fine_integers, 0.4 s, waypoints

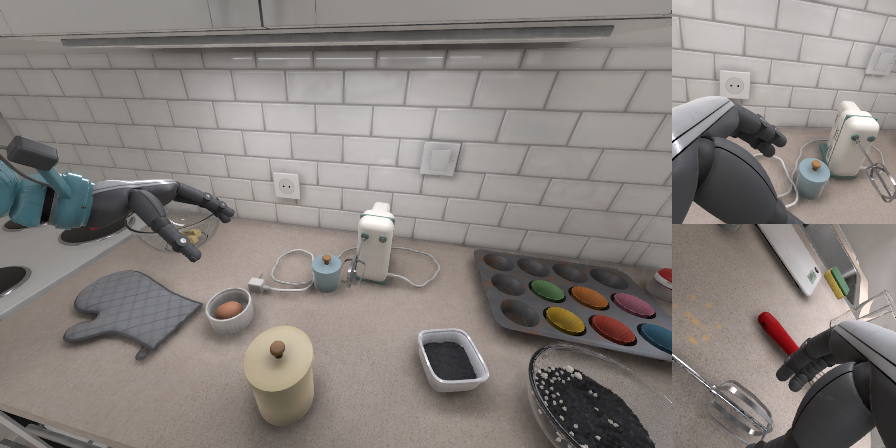R 418 -725 69, -19 4 -98, -22 -98 0, 62, tips 15 8 124, 21 85 126, 4 85 125. L 483 188 260, -3 -77 -64, -100 5 -1, 92, tips 15 7 124, 21 -100 126, 4 -100 125. Base. Head 0 31. Camera 161 0 468, 85 0 -52, 0 -100 0
41837,-72454,6949,-30894,3397,3071,6249,1506,784,12423,2105,8517,12552,407,8548,12514,48279,18825,26027,16526,-17388,7807,9180,1498,669,12447,2095,-10012,12561,414,-10009,12519,0,0,0,17,5482

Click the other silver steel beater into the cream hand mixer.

41777,-72458,3414,-30897,3388,3052,6220,1525,836,12389,2102,8538,12552,404,8618,12509,48264,18788,26030,16527,-17387,7806,9187,1507,684,12450,2088,-10006,12563,417,-10032,12517,5,-3,-1,19,5483
